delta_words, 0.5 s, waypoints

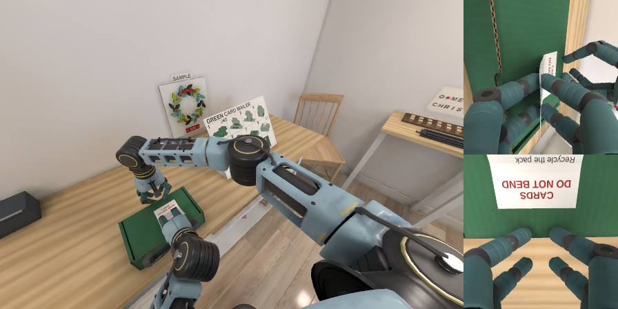R -274 481 341, -7 99 8, -76 0 -65, 18, tips 18 -17 131, 19 17 131, -19 17 131, -19 -17 131. L -187 468 237, -55 56 62, -37 -83 42, 0, tips 19 5 130, 19 -5 130, -19 -5 130, -19 5 130. Base. Camera 1372, 0 64 77, 100 0 0

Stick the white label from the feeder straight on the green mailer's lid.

R down 2 tipaway 0 open 1t501500500i500500501m500500500r500500500 L left 3 up 10 away 2 tipaway 0t500482490i500527482m500527481r500474483 B500500500
